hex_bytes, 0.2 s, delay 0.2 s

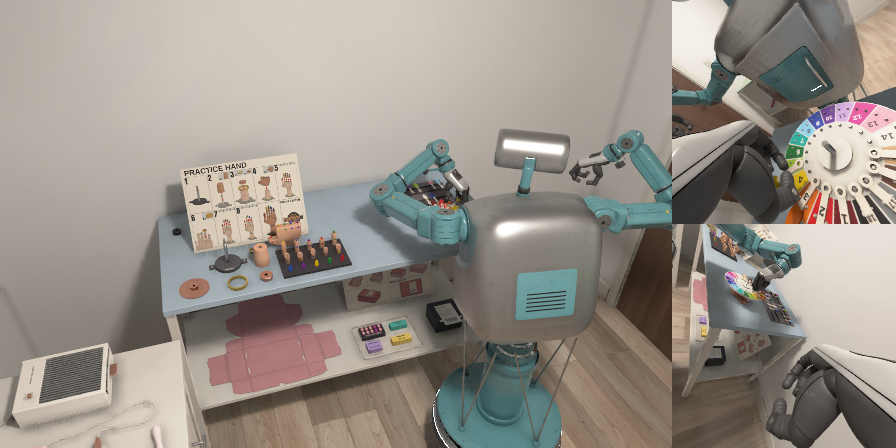R 875 1055 1704, 0 100 0, -81 0 59, 8, tips 17 31 106, 18 63 108, 6 43 74. L 425 1141 1713, 2 100 2, -78 0 62, 0, tips 18 -35 106, 19 -54 108, 6 -44 68. Base. Camera 1221, -1 58 81, 100 2 0

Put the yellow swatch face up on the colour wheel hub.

800800800800800800EAD8008008008008008008008008008027FE813800800800FEB800800800800800800800800800800800800
